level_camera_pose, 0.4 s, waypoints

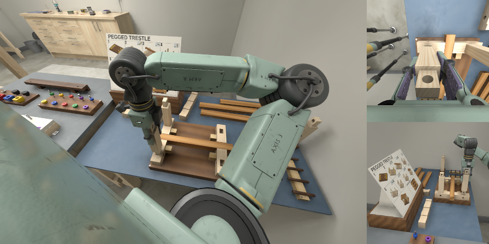R -112 367 258, 0 100 0, 18 0 98, 39. Base. Head 31 49. Camera 574, 0 75 66, 100 0 0
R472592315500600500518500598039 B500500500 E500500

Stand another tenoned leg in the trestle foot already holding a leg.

R472594315500600500518500598028
